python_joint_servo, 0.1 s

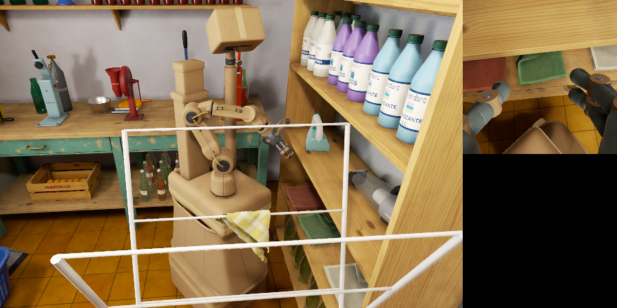R joints -50 -36 134 -12 43 79, 229 202 866, 46 54 -71, 77 -64 1, 50, tips 0 -33 122, 10 32 123, -10 32 123. Torso joints 182. Camera 903 -681 1453, -66 57 -48, 65 76 0
arm.servo_j([-0.873, -0.633, 2.338, -0.204, 0.754, 1.380])
arm.gripper.move(0.050)
arm.move_thumb(0.000, -0.033, 0.122)
arm.move_index(0.010, 0.032, 0.123)
arm.move_middle(-0.010, 0.032, 0.123)
torso.move(0.182)

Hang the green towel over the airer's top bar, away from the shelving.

arm.servo_j([-0.879, -0.632, 2.309, -0.220, 0.787, 1.380])
arm.move_middle(-0.010, 0.033, 0.123)
torso.move(0.157)
